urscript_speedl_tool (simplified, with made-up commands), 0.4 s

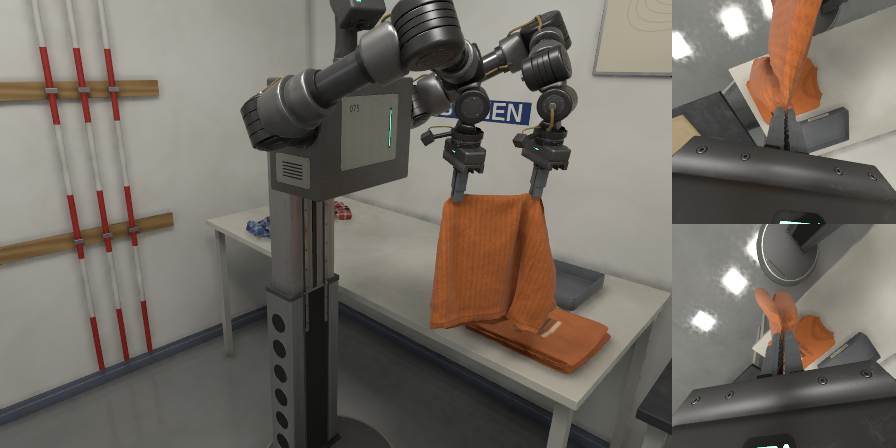R 280 279 1025, -2 99 14, -20 -14 97, 4. L 476 278 1063, -2 99 14, -19 -14 97, 3. Base. Camera 736, 0 32 95, 100 -1 0

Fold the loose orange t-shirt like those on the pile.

right: speedl(in_tool([-0.002, 0.001, 0.000, 0.00, 0.00, 0.00]), a=5)
right: rq_move(255)
left: speedl(in_tool([0.000, 0.001, -0.001, 0.00, 0.00, 0.00]), a=5)
left: rq_move(249)
set_base([-0.078, 0.005, -0.349])
